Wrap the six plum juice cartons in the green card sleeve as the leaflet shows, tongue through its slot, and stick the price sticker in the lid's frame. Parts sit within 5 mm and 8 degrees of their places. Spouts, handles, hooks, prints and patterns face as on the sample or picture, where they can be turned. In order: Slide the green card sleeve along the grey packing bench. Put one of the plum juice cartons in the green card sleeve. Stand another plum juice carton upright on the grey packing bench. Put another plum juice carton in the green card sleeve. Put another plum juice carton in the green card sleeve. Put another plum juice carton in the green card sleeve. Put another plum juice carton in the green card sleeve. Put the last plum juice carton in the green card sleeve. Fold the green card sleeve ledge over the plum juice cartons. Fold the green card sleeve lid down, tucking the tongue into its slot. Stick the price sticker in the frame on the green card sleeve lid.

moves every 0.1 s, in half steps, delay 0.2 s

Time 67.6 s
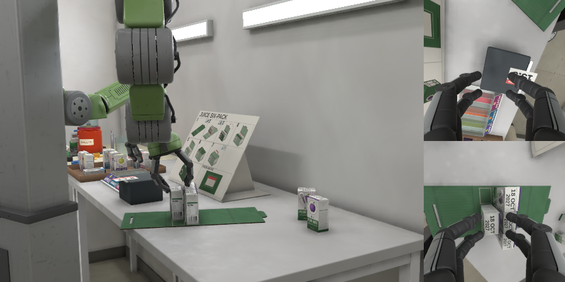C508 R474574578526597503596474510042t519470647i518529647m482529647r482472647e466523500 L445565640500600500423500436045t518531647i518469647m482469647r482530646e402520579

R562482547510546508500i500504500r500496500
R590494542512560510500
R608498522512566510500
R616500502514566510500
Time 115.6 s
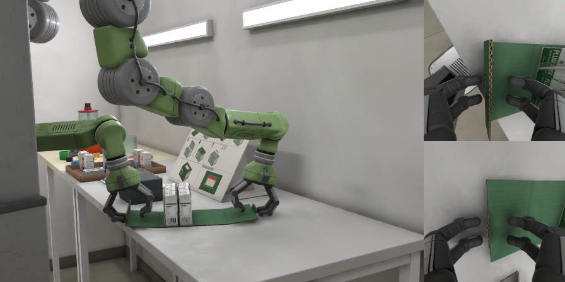C508 R525598582474596498404474492041t518472631i518528630m482528631r482472630e485518534 L444598575524597502597476508040t518528631i518472631m482472630r482528630e352532576

hold
hold
R502500500
hold
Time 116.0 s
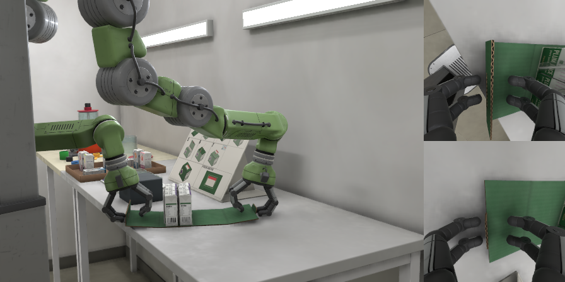C508 R525598582474597498404474491041t518472631i518528630m482528631r482472630e484518534 L443597575524597502597476508041t518528631i518471631m482471630r482529630e351532576

hold
R498500498
hold
R498500498500500498500t500502500i500499500m500498500r500501500 Lt500498500i500502500m500501500r500499500
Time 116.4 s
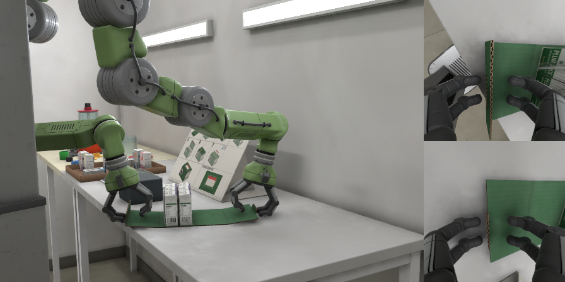C508 R525598582474597498404474491041t518472631i518528630m482528631r482472630e485518534 L443597575524597502597476508041t518528631i518471631m482471630r482529630e351532576

R498504498500500490500i500498500r500502500 L500508498500500510500t500497499i500503499m500502499r500498499
R498508498502500477500 L500516498498500523500t500498500i500501500m500501500r500499500
R495510497503500471500 L504514497498500523500t500498499i500503499m500503499r500497499
R493510497503500471500 L508510498498500513500t500496498i500507498m500507498r500493498
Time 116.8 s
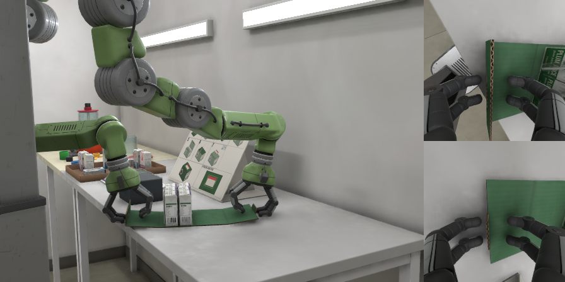C508 R525599582479598498403479492038t518473631i518527630m482527631r482473630e483519533 L443599575519598502598481508037t518526630i518473630m482472630r482528630e353532576

R493508497502500467500 L508508498t500494498i500510497m500511496r500489496
R491504498503500465500 L506504501m500511497r500492498
R489502498503500471500i500501501m500501501 L508504500t500499500i500503500m500508498r500498500
R487500496501500484500i500502502m500503502 Lt500502501i500500501m500504499r500504502
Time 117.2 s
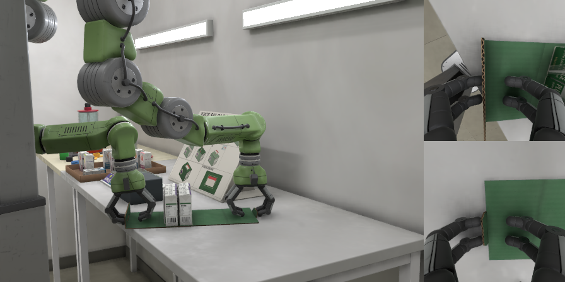C508 R525599582503600500400503491036t518474631i518525629m482525629r482474630e473524527 L444600575510599501599490509028t518522628i518478627m482473630r482520627e360534575

R487500496 Lt500504502i500498502m500503499r500506502
R485502497500500502500i500503502m500504502r500501500 Lt500504502i500497502m500502500r500506502
R483502497500500510500t501501499i500503502m500504502 Lt500504502i500497502m500502500r500505502
R483502497499500515500i500503502 L508504500m500502500r500504502
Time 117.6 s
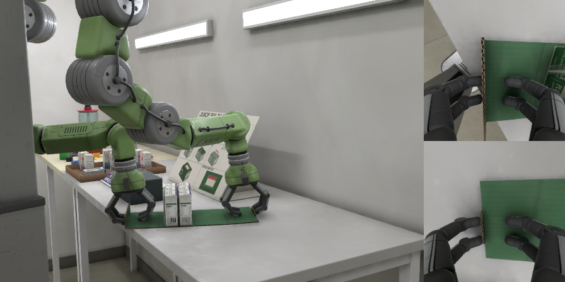C508 R523598581513599501401513491037t518473631i518525630m482525630r482472631e466527523 L444600575510599501599489509029t518522628i518477628m482472630r482521628e361534575

R481502498499502515500i500502501m500501501r500503499 L506504501
R479504496497502517500t500498500i500499499m500499499r500503499 Lt500502501i500499502r500503501
R483510497498500519500t499502499i500493497m500493497r500508497 Lt500502501m500503499r500503501
R489516498498500519500m500493497 Li500499502
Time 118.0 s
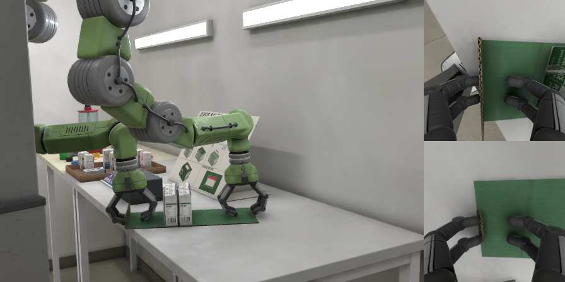C508 R520598581505600501400505492042t519469632i518528632m482528632r482470632e466526523 L445600575510599501599490509035t518524629i518474628m482469631r482524629e361534575

R493516497499500515500i500494498m500494498 Lt500500501i500501502m500505499r500500501
R495514497498500511500t500505499i500496499m500496499r500506499 Lt500498500i500504501m500509498r500496500
Ri500497499m500497499r500505499 L500504500t500496499i500507499m500512496r500494498
R493512497499500506500t500505500 Lr500494498
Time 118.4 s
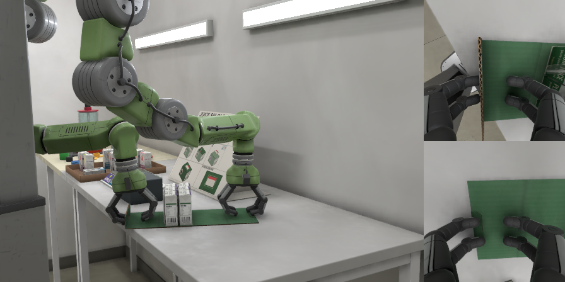C508 R519599581496600500400496492035t518470630i518521629m482522629r482477629e470525526 L445600575511599501599489509036t518525630i518474628m482469631r482526629e361534575

Rt500503501i500501500m500501500r500501501 L500504500i500505500m500509497r500497499
Ri500503501m500502501r500499502 Lt500501501i500502501m500506498r500501501
R491492496t500500502i500504501m500503501r500497502e500490500 L502502502t500502501i500499502m500504499r500504501e500502500
R489470496500500508500t500499502i500506501m500505501r500495502e498492498 L502502502500500500500t500503501i500498502m500502499r500505501e502500500
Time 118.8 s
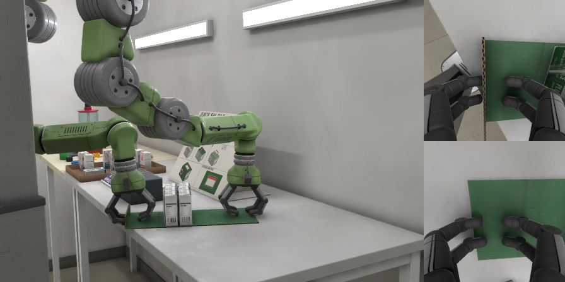C508 R519599581494600500401494491029t518475628i518519628m482520628r482480628e471524526 L444600575511599501599489509029t518522628i518477627m482473630r482520628e361534575

R496452499500500508500t500497502i500507502m500507502r500493502 Lt500503502r500505502
R500448500500500508500t500497502r500494501e509472504 L500502500t500503501i500497502m500502499e502502500
R515460501498500511500t500498501m500504501e507478505 L498500500m500501499e498500500
R533476502499500515500t500499500e546470528 L498498500499502496500t500503501i500496502m500501500r500503501e498500500
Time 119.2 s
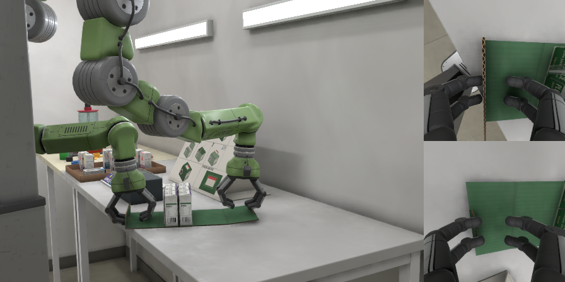C508 R518592581490599499401490491037t518473630i518526630m482526630r482474630e471523526 L444600575510599501599490509031t518524629i518477628m482472630r482524629e361534575

R535502503497500517500i500501500 L496496501500500492500t500503501i500496502m500499500r500504501e478496500
R527522503499500515500 L494492499501500485500i500496502
R512542500500500510500 L489492498503500483500t500502501i500497502
R502548498500500508500 L489490498501500484500i500498501
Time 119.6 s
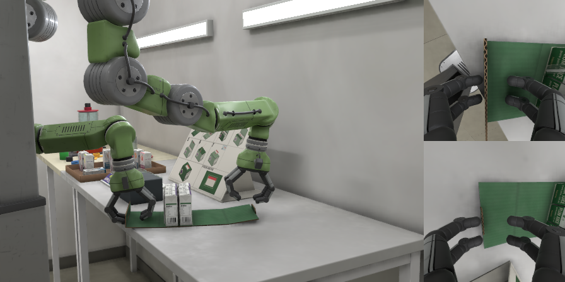C508 R523590581479598498403479492041t518471631i518528631m482528631r482472631e478517530 L444599575514599501599486509037t518527630i518474630m482472630r482527630e359534575

R495536497 L491490498500500488500i500499500
L496496499501500494500
hold
L500500498
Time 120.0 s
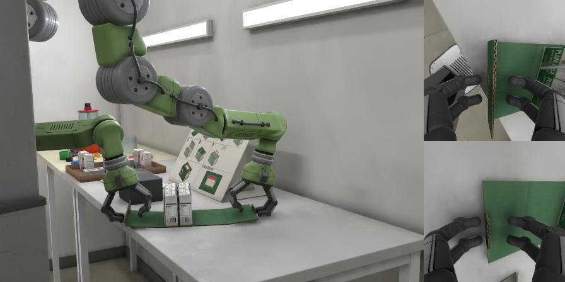C508 R524598581474597497404474492041t518471631i518528631m482528631r482472631e484518534 L443597575524597502597476508041t518529631i518471631m482472630r482528630e351532576

R500500500
R498506498502500487500 L504502499500500498500
R496514499503500473500 L508504500501500494500
R491514498503500471500 L512504500501500494500
R491512496502500481500 L514500499
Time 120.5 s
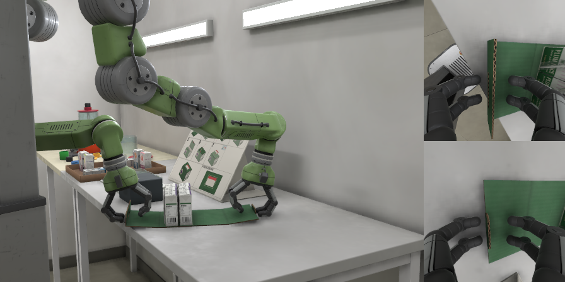C508 R524598582478597498403478492041t518471631i518528631m482528631r482472631e482519533 L443598575525597502597475508042t518529631i518471631m482472630r482528630e351532576

R493510497500500492500 L514492499499500496500
Rm500501500 L513480502501500494500
R498508498500502500500t500499501 L511468502502500489500
Rr500499501 L515460501501500485500i500501500
